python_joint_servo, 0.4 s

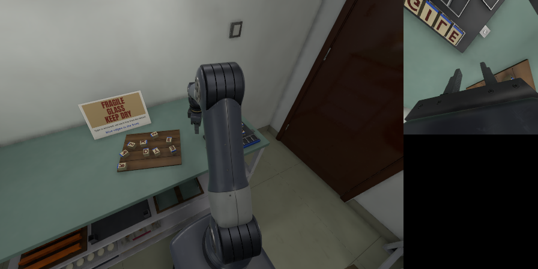R joints 15 43 74 0 63 -71, 556 -129 938, 0 0 -100, -83 55 0, 46. Torso joints 496. Base. Head -26 47. Camera 13 117 1522, 61 -31 -73, -45 -90 0
arm.servo_j([0.256, 0.744, 1.291, 0.002, 1.105, -1.241])
arm.gripper.move(0.046)
torso.move(0.496)
base.move(0.000, 0.000, 0.000)
head.move(-0.462, 0.815)

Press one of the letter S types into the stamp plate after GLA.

arm.servo_j([0.058, 0.831, 1.138, 0.006, 1.170, -0.635])
head.move(-0.459, 0.815)
